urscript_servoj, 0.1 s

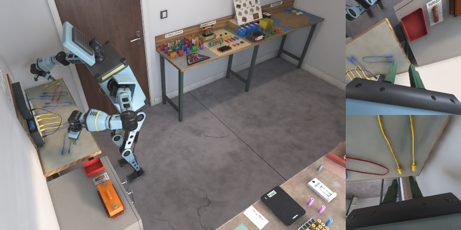R joints 94 54 -111 30 92 -95 141, 377 -693 63, -55 -14 -82, 26 -97 0, 30. L joints 127 81 -105 120 95 -78 1, 416 376 233, 20 -16 -97, 61 79 0, 30. Torso joints 475. Base. Camera 435 1616 1432, -37 -63 -68, -85 52 -2
servoj([1.6453, 0.9404, -1.9448, 0.5184, 1.6088, -1.6563, 2.4620]) # right
rq_move(186) # right
servoj([2.2155, 1.4152, -1.8243, 2.0866, 1.6603, -1.3584, 0.0115]) # left
rq_move(185) # left
set_torso([0.475])
set_base([0.000, 0.000, 0.0000])

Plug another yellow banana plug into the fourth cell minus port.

servoj([1.6397, 0.9483, -1.9432, 0.5359, 1.6082, -1.6491, 2.4718]) # right
set_base([0.000, 0.000, 0.0001])
